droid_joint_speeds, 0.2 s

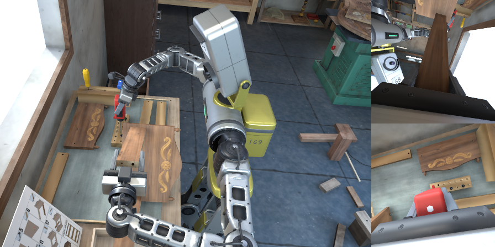R joints 63 58 -61 122 -119 90 -121, 446 -230 227, 38 -1 -93, -3 -100 0, 42. L joints 93 90 -89 106 1 74 -86, 350 249 460, -1 -100 1, 100 -1 0, 60. Torso joints 463. Base. Camera 282 883 1166, -9 -74 -67, -99 2 11

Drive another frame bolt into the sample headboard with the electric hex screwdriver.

[0.00, 0.00, 0.00, 0.00, 0.00, 0.00, 0.00, 0.71, -0.09, 0.03, -0.06, -0.18, 0.14, 0.23, -0.20, 0.55, 0.000, 0.000, 0.000, 0.00]
